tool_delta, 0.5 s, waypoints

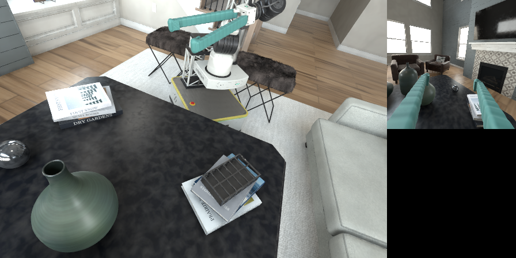R -2 273 764, -86 26 -43, -44 5 90, 190. Camera 1286, 11 70 70, 99 -16 0

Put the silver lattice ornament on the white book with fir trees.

R353371468508476492500
